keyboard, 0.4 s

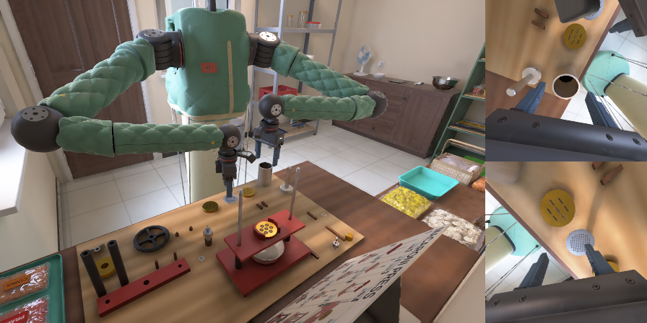R -39 533 751, 0 100 0, 16 0 -99, 68. L 105 449 833, 0 100 0, -71 0 70, 75. Base. Camera 571, 1 49 87, 100 -3 0

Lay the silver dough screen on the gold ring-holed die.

R> d10 s24 q5
